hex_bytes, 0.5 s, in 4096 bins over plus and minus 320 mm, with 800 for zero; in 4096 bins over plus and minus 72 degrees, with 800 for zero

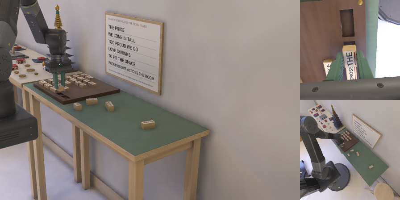R -406 523 1625, 0 100 0, -77 0 -64, 23. Base. Camera 1324, 1 34 94, 100 -3 0

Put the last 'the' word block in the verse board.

8017FD8557F57FB812E8C800800800
